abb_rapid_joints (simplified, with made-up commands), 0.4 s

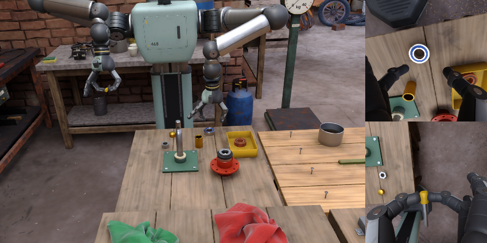R joints 137 55 -120 139 -74 8 -99, 437 -245 1040, 28 0 -96, -1 -100 0, 8, tips 0 -17 129, 23 78 145, 0 8 130, -23 78 145. L joints 105 42 -120 131 -68 -4 69, 383 195 864, -1 1 -100, 27 96 1, 61, tips 0 40 145, 23 -100 132, 0 -39 146, -23 -102 129. Torso joints 711. Base. Camera 1661 84 1544, -88 -2 -47, 1 100 -5
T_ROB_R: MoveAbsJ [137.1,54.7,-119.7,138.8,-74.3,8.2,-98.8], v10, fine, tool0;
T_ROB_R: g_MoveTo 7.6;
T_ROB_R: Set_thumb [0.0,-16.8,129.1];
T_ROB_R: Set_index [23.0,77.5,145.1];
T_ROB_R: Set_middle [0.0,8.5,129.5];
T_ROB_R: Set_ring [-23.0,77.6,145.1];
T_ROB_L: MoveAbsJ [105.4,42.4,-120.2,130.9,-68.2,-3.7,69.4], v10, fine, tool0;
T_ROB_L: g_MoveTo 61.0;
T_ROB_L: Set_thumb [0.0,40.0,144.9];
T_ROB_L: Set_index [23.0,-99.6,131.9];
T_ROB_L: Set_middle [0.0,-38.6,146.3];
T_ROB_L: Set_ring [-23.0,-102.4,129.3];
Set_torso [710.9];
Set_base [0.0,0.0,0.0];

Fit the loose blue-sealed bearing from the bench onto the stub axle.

T_ROB_R: MoveAbsJ [137.2,54.7,-119.6,138.9,-74.4,8.4,-98.8], v10, fine, tool0;
T_ROB_R: g_MoveTo 0.0;
T_ROB_R: Set_thumb [0.0,-6.9,124.0];
T_ROB_R: Set_index [23.0,78.3,145.1];
T_ROB_R: Set_middle [0.0,-5.6,120.5];
T_ROB_R: Set_ring [-23.0,78.3,145.1];
T_ROB_L: MoveAbsJ [99.3,39.2,-120.9,130.3,-66.2,-10.2,73.6], v150, fine, tool0;
T_ROB_L: g_MoveTo 60.9;
T_ROB_L: Set_thumb [0.0,40.1,144.9];
T_ROB_L: Set_index [23.0,-103.6,128.9];
T_ROB_L: Set_middle [0.0,-38.4,146.3];
T_ROB_L: Set_ring [-23.0,-101.7,129.7];
Set_base [-0.1,0.0,0.0];
